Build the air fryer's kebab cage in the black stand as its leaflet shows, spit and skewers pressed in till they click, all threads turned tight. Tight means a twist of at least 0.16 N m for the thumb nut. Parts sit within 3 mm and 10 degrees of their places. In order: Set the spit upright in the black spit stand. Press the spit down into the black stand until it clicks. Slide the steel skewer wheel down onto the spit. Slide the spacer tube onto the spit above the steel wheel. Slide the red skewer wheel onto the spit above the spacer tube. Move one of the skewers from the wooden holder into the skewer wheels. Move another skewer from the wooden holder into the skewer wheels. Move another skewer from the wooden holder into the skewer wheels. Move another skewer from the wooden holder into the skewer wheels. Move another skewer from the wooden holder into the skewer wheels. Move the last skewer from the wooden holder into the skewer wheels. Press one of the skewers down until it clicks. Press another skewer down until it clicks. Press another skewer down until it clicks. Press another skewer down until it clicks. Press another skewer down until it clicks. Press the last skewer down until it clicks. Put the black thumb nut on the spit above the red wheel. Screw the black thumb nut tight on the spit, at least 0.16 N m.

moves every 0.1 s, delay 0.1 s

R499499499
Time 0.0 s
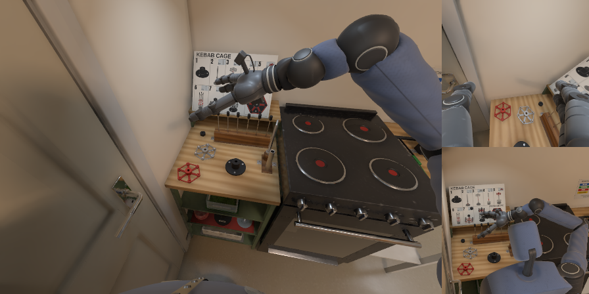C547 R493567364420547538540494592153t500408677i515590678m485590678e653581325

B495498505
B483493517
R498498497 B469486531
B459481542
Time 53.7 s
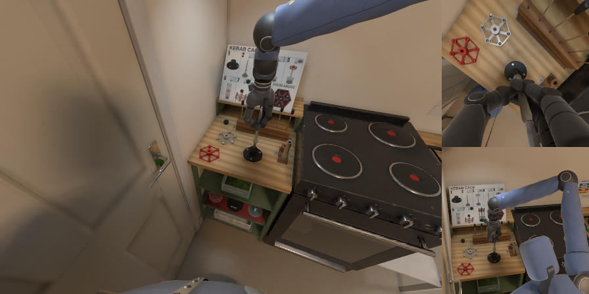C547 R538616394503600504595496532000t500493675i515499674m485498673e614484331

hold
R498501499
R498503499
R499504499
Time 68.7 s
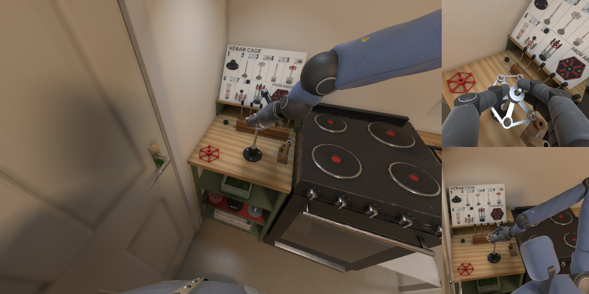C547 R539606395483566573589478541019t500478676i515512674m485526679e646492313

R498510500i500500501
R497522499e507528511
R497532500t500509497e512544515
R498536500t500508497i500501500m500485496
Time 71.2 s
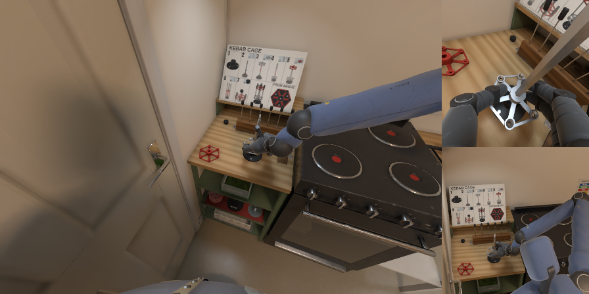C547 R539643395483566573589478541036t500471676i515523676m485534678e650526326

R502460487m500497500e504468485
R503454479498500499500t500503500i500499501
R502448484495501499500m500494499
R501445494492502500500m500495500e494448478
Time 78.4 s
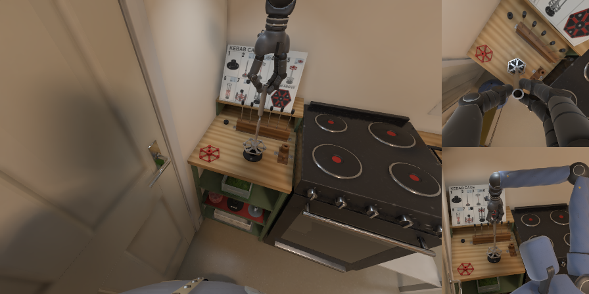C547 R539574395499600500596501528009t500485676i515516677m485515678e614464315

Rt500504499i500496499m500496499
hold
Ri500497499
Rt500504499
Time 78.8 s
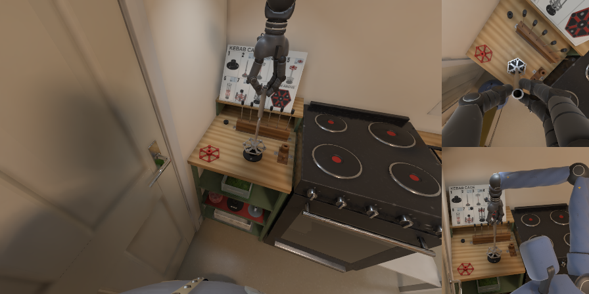C547 R539575395499600500596501528009t500484676i515515678m485515678e614466316

Rt500503499i500498499m500497499
Rt500502499i500499499m500498499
R499498498t500501499
Ri500499500m500499500
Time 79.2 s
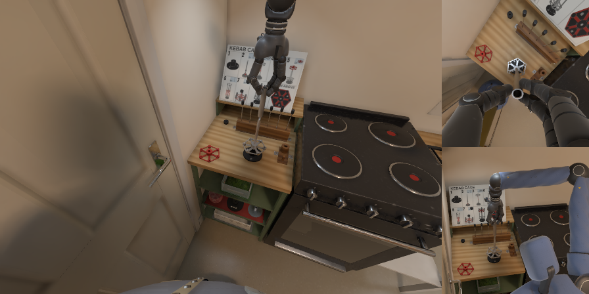C547 R539575395499600500596501528010t500484676i515516677m485516678e614466316

Rm500498499
R499498499t500504498i500497499m500496498
Rt500505498
R499502499
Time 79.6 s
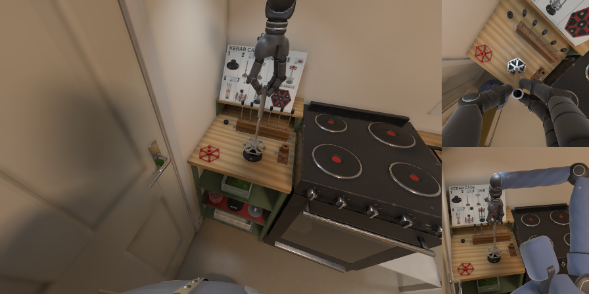C547 R539575395499600500596501528010t500484676i515516678m485515678e615466316

R499509499t500505498i500496498m500496498
R499515499t500506498i500495498m500495498
R499516499
R498512498t500507497m500494498
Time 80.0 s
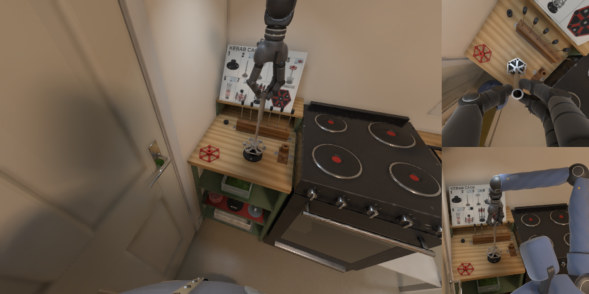C547 R539580395499600500596501528009t500484676i515515677m485515677e615468317

Ri500495498
hold
Rt500507498
hold
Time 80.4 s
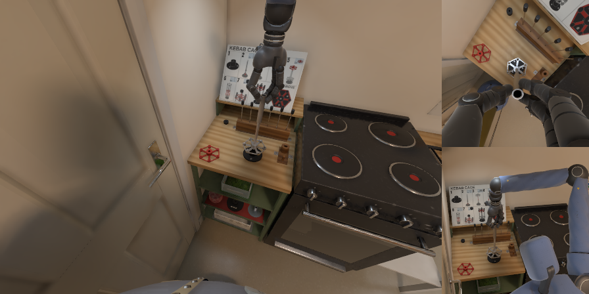C547 R539583394499600500596501528008t500485675i515515677m485515677e616469318

R499506500
R499518500
R499530499t500506498m500495499e502515512
R499537499t500505498i500496499e503518514
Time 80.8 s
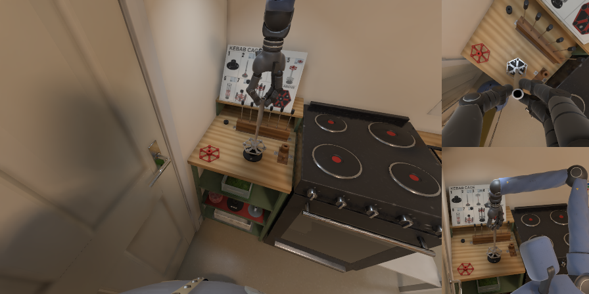C547 R539588395499600500596501528008t500485676i515515677m485515678e616471320

R498540498t500504498m500496499e504522515
R499541498i500497499
R499537498t500503499i500497499m500497499
R499530498t500502499
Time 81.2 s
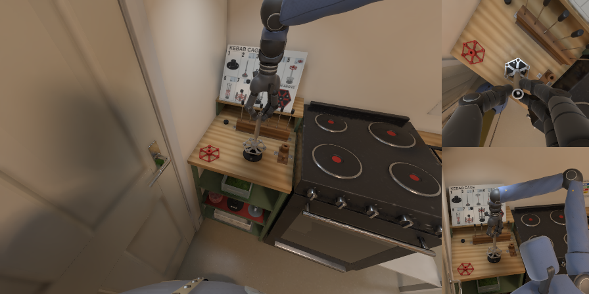C547 R539606395499600500596501528009t500484676i515516677m485515678e617479326

R498523498i500498499
R498516499
R498509498t500503499
R499503499t500504499i500496499
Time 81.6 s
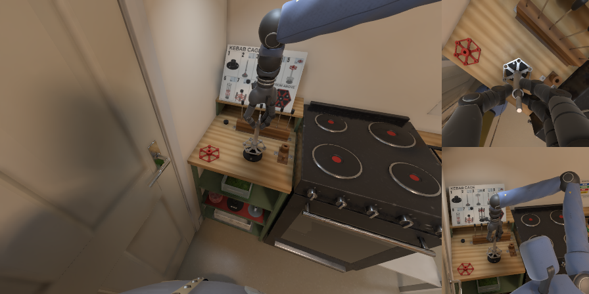C547 R539616395499600500596501528010t500484676i515516677m485516678e618486330

Rm500496499
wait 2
Rt500502499i500498499m500498499
Rt500500499i500501500m500501500
R498499499t500498500i500502500m500502500
Rt500497500i500503500m500503500
Rt500496500i500504500m500504500
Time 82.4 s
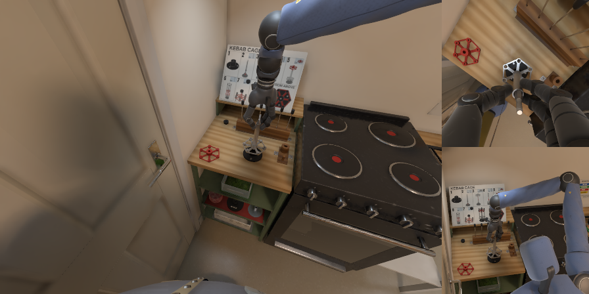C547 R539616395499600500596501528012t500483676i515518677m485517678e618487331

Rt500492500i500508500m500509500
R499498499t500489501i500512501m500513500
Ri500508501m500509500
Ri500504500m500504500
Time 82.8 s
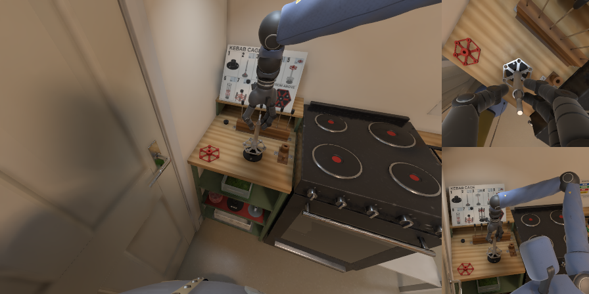C547 R539616395499600500596501528031t500474676i515527678m485527678e618487330

hold
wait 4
R499491499
R499477499
R499462499e497480488
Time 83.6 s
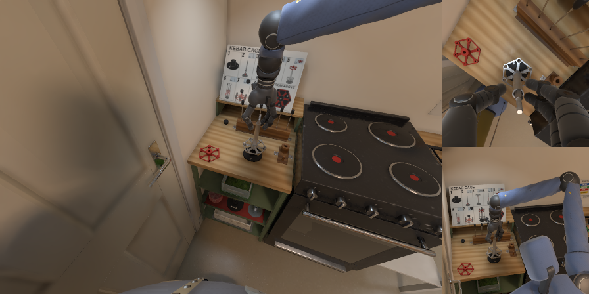C547 R539615395499600500596501528036t500471677i515529678m485529678e618486330

R498451499500501500500
R488454500500504499500t500496500i500503500m500502500
R471469501500508499500
R455486502500511499500t500497500m500502500
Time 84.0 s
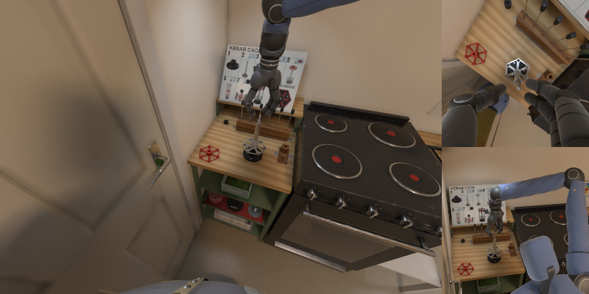C547 R538597395499600501597501526037t500470677i515529678m485529678e616476324

R446495503499512500500
R444499502499512500500e461505521
R444500501500513500500e460505520
R445502501501513500500e461509520
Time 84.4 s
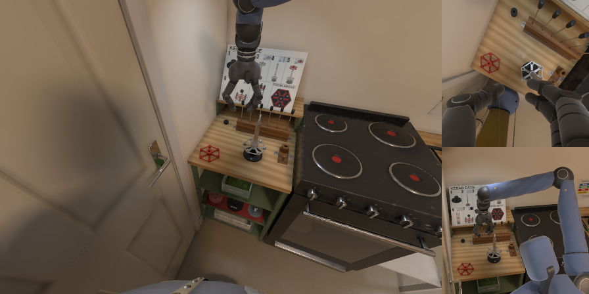C547 R517594396500600500600500509042t500467677i515532678m485531678e601476331

R445509501501514500500e461515522
R449519502500515500500e463521523
R455529502500515501500e468526524
R465540501500514501500
